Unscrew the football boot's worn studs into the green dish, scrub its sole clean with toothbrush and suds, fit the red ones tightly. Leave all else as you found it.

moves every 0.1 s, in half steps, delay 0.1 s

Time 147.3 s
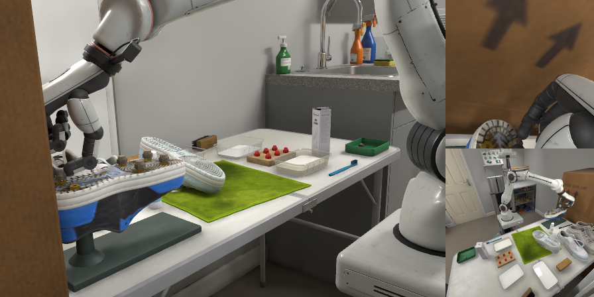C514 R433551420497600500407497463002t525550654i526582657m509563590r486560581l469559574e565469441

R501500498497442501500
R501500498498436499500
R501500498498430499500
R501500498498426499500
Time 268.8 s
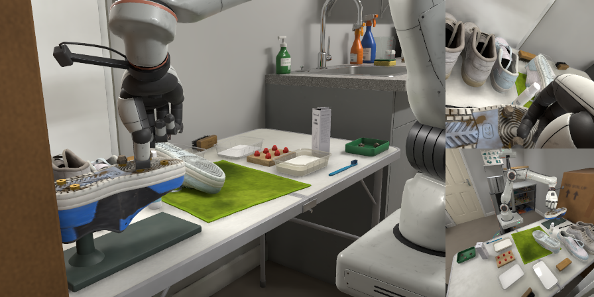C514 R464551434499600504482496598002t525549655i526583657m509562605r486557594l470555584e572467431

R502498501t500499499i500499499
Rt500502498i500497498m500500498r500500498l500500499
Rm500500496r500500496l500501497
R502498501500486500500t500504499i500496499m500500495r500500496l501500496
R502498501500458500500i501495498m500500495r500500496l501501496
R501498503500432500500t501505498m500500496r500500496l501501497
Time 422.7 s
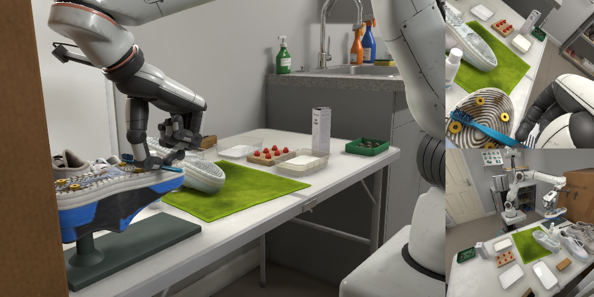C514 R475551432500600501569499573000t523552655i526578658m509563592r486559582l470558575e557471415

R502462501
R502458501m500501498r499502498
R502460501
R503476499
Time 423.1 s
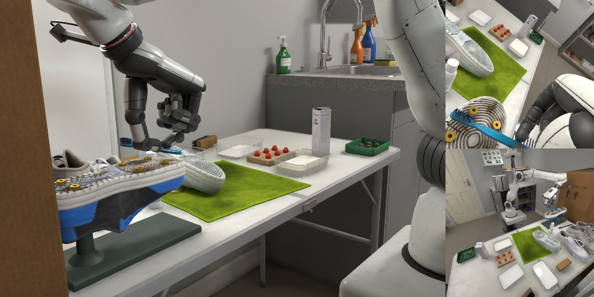C514 R475543432500600501569499573000t523552655i526578658m509564590r486561581l469559573e558471415

hold
R502498501
R502498501
R502498501496502502500
R505498503484502514500
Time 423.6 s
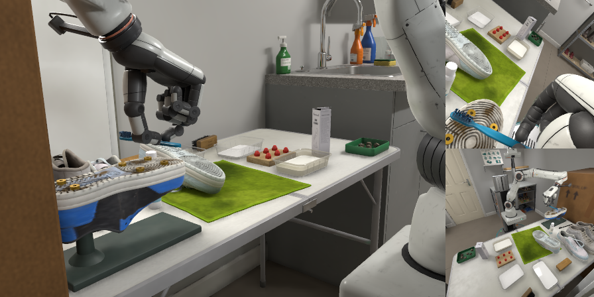C514 R475541432500600501569500573000t523552655i526578658m509564590r485561580l469559573e558470415

R509494508470500526500
R514492508457500535500
R512492507451502541500
R512494507447502545500
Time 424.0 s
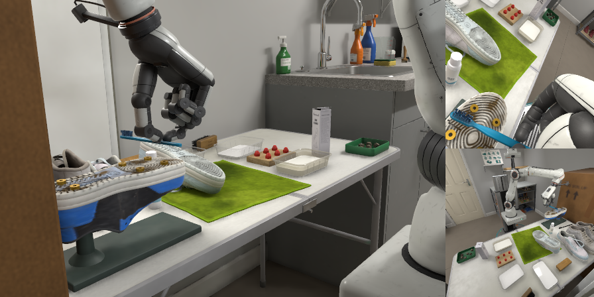C514 R475541432484597481567524570000t523552655i526578658m509564590r485561580l469559573e570465419

R512496507446502546500
R510496506445504548500
R510498504445506548500
R510500504446506546500
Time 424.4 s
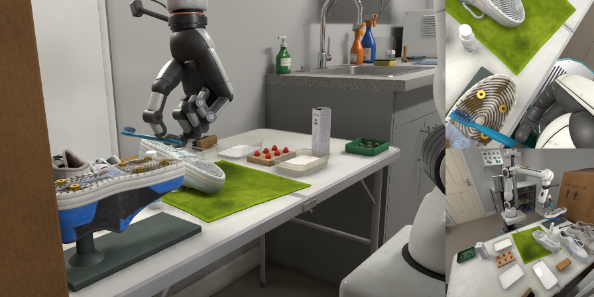C514 R475539431452567444549574546000t523552655i526578658m509564590r485561580l469559573e594460421

R510504504447506545500
R507514504449506544500
R505526503453508542500
R505534503472506527500
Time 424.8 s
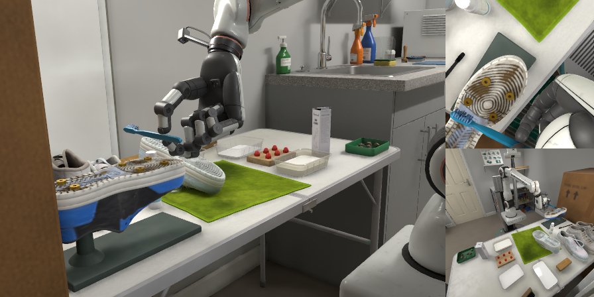C514 R475539430435528429525596514000t523552655i526578658m509564590r485561580l469559573e599460420

R505536503488504512500
R502524501
hold
hold
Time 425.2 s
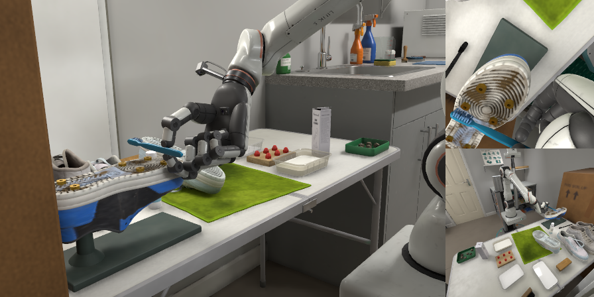C514 R475545430431509428513599500000t523552655i526578658m509564590r485561580l469559573e596460421

hold
R502512501499494497500
R501526503498490496500
R500530504497492498500
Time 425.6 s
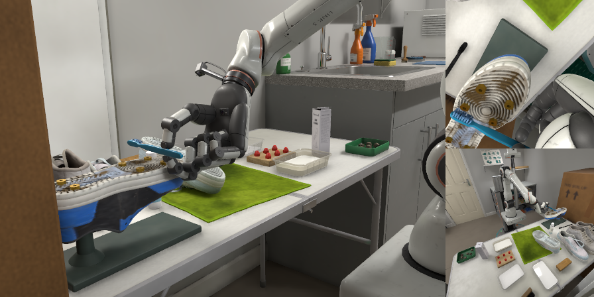C514 R475546430432510427514599500000t523552655i526578658m509564590r485561580l469559573e595460422

R502524501497496498500
R502516501
R500512500
hold
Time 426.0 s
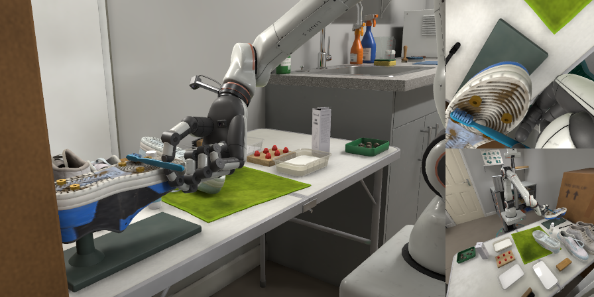C514 R475552430435510424516599499000t523552655i526578658m509564590r485561580l469559573e590461426

hold
Rt503512494m500500499r500501499l500500499
hold
Rt503509496i502491496r500500499
Rt501503499i501497499m500500501r500499500l501500501
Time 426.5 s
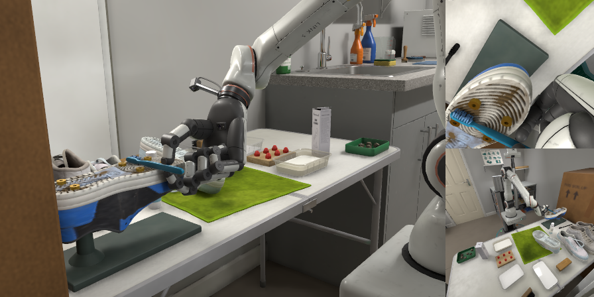C514 R475552430435510424516599499000t523552655i526578658m509564589r485561580l468559572e589461426

Rt500499500i500501500
Ri499502500l500500501
Rt499497500i499503500
Rt500497500i500503500
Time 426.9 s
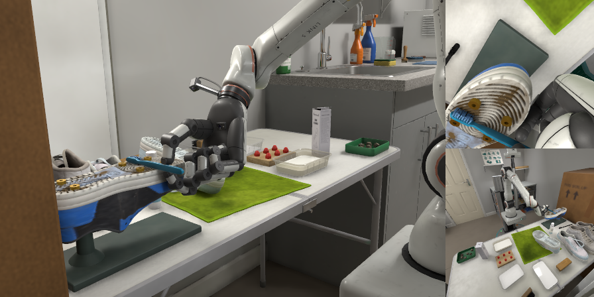C514 R475553430435510424516599499000t524551655i526578658m509564590r486560580l468559573e589461426

Rt500493500i499508499m500500503r500499502l501500502
Rt501490500i499511499m500498510r500498509l502496505
Rt501494499i499509499m500497511r500499507l501498504
Rm500499510r500499504l501498507
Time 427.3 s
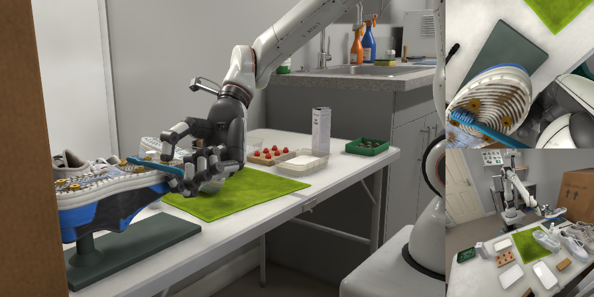C514 R475552430435510424516599499013t524542655i525589657m509563597r486558586l469556577e589461426

Rr500500503
Rm500500503l501499505
Rt500501500r500500503
Rm500500501r500500503l501500502
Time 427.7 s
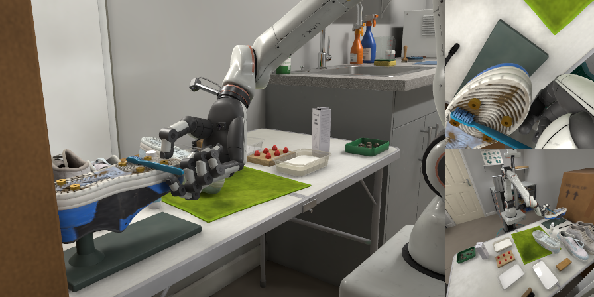C514 R475552430435510424516599499014t524541654i525592657m509562604r486558590l469555583e589461426

R503498502
R510498511r500499502
R518498520
R525490527
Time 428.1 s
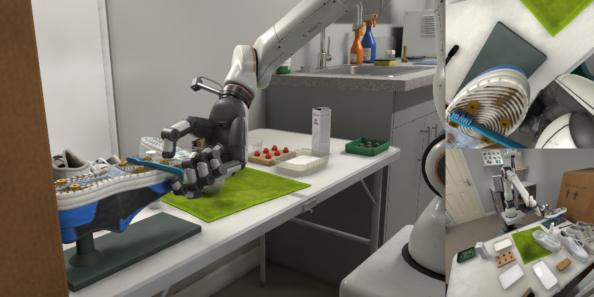C514 R477552432435510424516599499014t524542654i525592657m509562605r486558593l470555585e590461426

R528480531
R527472528
R520468522
R510478511
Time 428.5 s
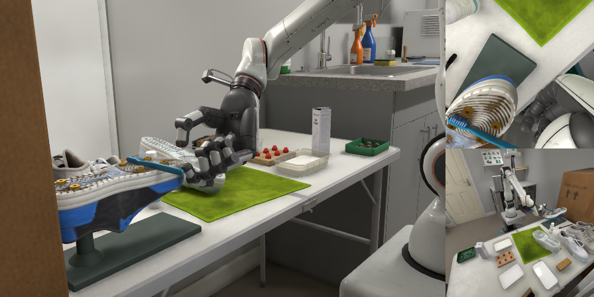C514 R482548438435510425516599499014t524542654i525592657m509562605r486557594l470555585e592461425

R502492504
hold
hold
hold
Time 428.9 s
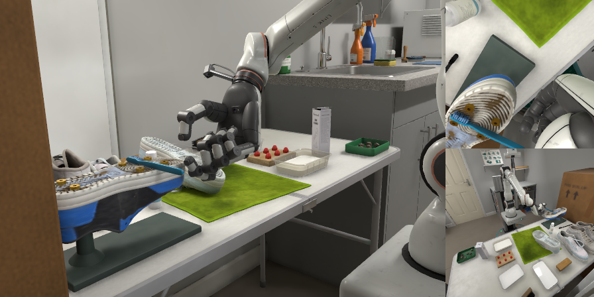C514 R483546439435510424516599499014t524542654i525592657m509562605r486557593l470555585e593461424

hold
Rt500499502i500502503m499500502
Rt500490512i499513514m499498514r500500505l500499502
Rt499472521i500534521m498516546r499501534l502497520
Rt498454518i500546515m497558565r496537571l499513553
Rt499457508i506538504m498576552r495577569l491557564
